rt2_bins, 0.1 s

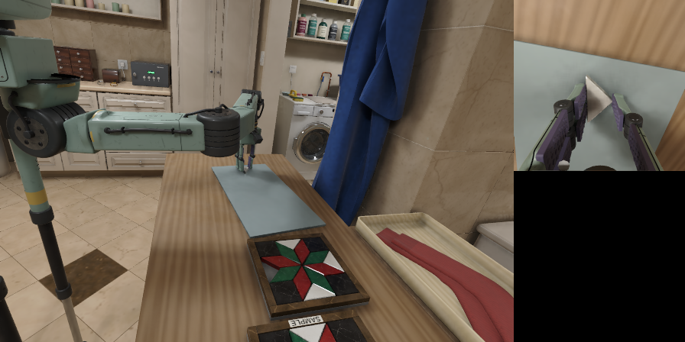R 741 227 33, 0 0 -100, 97 25 0, 32. Base. Camera 468 -664 422, 31 86 -40, 95 -30 10

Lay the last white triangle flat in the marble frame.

0 128 128 130 128 129 128 206 128 128 128
